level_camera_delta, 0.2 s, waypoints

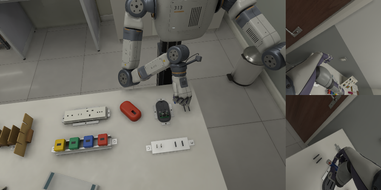R 133 703 418, -19 98 -8, 36 -1 -93, 3, tips 18 33 106, 19 59 108, 6 44 65, -10 41 58, -21 41 52. L 379 287 286, -97 -2 -25, -23 -39 89, 96, tips 15 12 123, 21 -106 124, 4 -106 125, -13 -107 122, -28 -104 102. Camera 768, -4 84 55, 100 5 0

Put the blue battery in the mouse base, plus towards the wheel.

R495501500500510501497t500503498i501497498m500500500r500500500l500500500 L499500500
